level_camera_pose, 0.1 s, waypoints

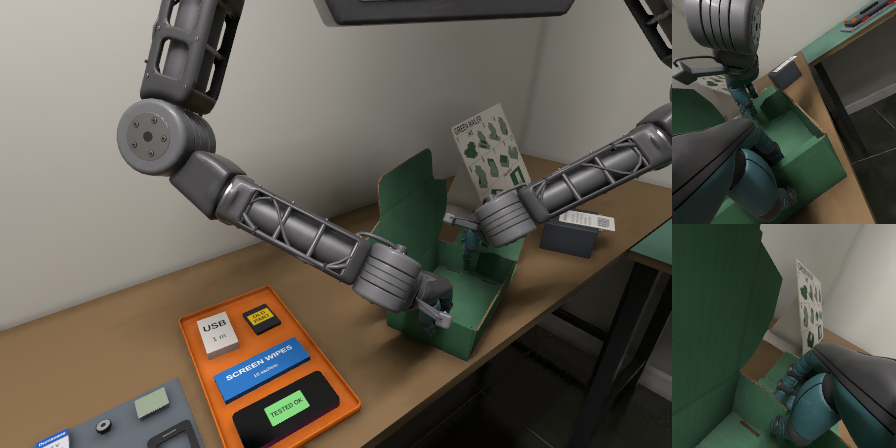R 271 442 701, -11 95 31, 41 -24 88, 14, tips 15 33 124, 25 62 126, 5 61 125, -10 42 58. L 152 466 500, 11 99 13, -63 17 -76, 4, tips 16 -37 123, 22 -56 124, 6 -56 123, -10 -46 59. Base. Camera 513, -2 46 89, 100 4 0
R568611425489595531541476588014t500500500i500500500m500500500r500500500 L538617375511599513437517424004t500500500i500500500m500500500r500500500 B500500500

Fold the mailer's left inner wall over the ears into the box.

R568593425489594531541475588027t500492500i499507499m501506500r500498507 L538617375512598513438518424001t504472486i499512494m500510494r500501499
